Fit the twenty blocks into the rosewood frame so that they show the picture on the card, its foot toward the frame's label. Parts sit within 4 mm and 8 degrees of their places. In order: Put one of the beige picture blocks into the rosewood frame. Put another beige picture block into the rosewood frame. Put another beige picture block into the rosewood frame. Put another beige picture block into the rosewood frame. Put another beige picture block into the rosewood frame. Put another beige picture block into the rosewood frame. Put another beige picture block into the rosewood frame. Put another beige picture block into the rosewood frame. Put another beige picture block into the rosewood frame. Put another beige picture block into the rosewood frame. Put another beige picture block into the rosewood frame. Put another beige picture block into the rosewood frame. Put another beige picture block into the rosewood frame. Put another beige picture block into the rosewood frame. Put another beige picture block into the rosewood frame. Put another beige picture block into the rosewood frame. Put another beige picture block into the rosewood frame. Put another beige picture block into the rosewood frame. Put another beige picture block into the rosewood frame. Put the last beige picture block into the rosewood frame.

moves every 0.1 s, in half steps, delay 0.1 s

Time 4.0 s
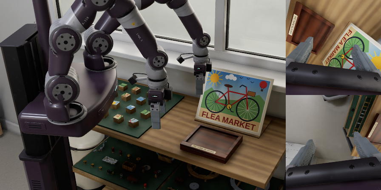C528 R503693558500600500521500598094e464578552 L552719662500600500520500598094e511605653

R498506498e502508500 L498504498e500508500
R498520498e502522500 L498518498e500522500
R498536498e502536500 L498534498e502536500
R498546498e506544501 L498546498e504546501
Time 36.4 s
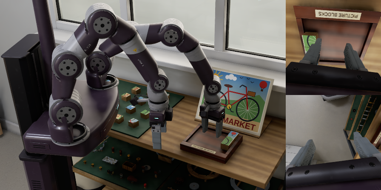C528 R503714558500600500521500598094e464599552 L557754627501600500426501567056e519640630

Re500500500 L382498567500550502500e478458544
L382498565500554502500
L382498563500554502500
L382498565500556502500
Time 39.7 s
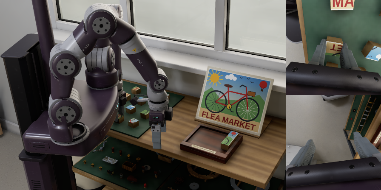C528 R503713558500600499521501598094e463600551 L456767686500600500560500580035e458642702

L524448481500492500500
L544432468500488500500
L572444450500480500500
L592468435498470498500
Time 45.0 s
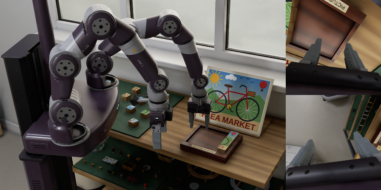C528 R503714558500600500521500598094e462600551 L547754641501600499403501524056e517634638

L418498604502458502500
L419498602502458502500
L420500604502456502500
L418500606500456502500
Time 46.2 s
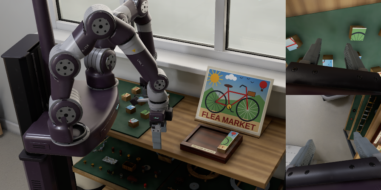C528 R503714558500600500521500598094e463600551 L495756711501600499424500436056e485631692

L436510580502480502500
L455506555502488502500
L476502532502494502500
L490500514
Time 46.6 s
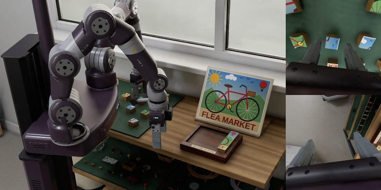C528 R503713558500600499521500598094e463600551 L484758726501600499432500426056e474635702

hold
hold
L498498498
L498502498
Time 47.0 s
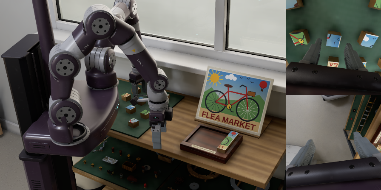C528 R503713558500600499521501598094e463600551 L483758727500600500433500426056e473636703

L500516498500498500500
L502530498
L502536498
L500534498502500500494
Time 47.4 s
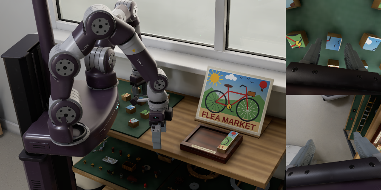C528 R503713558500600499521501598094e463600551 L483763727500600499433500425056e474639704

L500522498
L500506498500500500479
hold
L498498498
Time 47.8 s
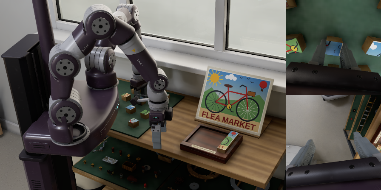C528 R503713558500600499521501598094e463600551 L483767727500600500433500425035e475644705

hold
L498496498500500500492
L500484498
L505470493500504500500
L516448482500516500500
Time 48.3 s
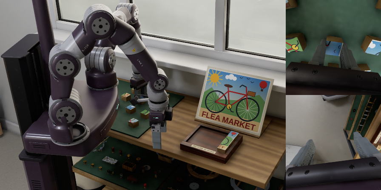C528 R503713558500600499521501598094e463600551 L484765727500600500433500426035e474643705

L530432468500532500500
L551444448500550500500
L569466432498566500500
L582484420498578498500
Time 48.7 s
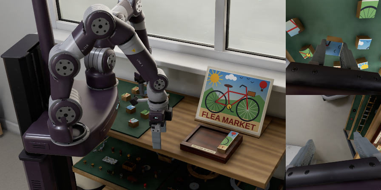C528 R503713558500600499521501598094e463600551 L492753718499600501414500448035e479631697

L590496411498586498500
L594500406498588498500
L592498406498586498500
L594498404498588498500
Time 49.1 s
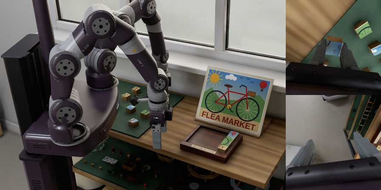C528 R503714558500600499521501598094e463600551 L512753699499600500401499510035e494629685

L594498406498588498500
L594498406498588498500
L592498406498586498500
L594498408498586498500
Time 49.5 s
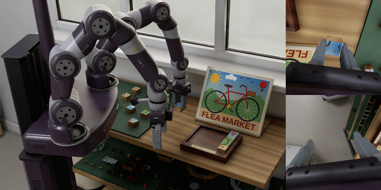C528 R503714558500600499521501598094e463600551 L533753679499600501428499569035e507630668

L594500408498588498500
L594500406498588498500
L594502406498588498500
L592504408498586498500
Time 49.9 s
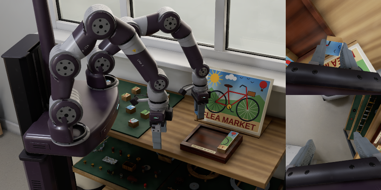C528 R503714558500600499521501598094e462600551 L554753658499600501486499599035e516635653

L589504413498582498500
L574504425497572496500
L558504441497558496500
L537502460500538498500
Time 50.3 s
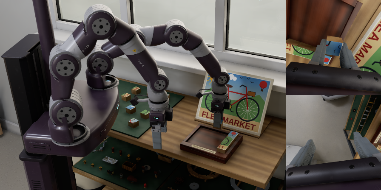C528 R503714558500600499521501598094e462600551 L571754641499600500542500591035e523645641

L519502477500520498500
L509500491500510498500
hold
hold
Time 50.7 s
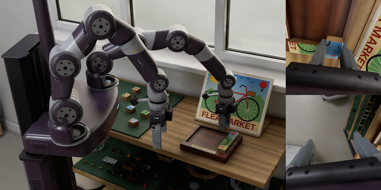C528 R503714558500600499521501598094e462600551 L575755637500600500555500584035e525649637

hold
L502506498
L504516497
L506524497
L504528497
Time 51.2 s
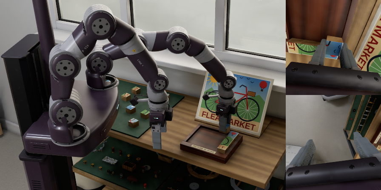C528 R503714558500600499521500598094e462600551 L576757637500600500555500584035e525651637

L502526500
L504520501
L502512502
L502508502500502498515
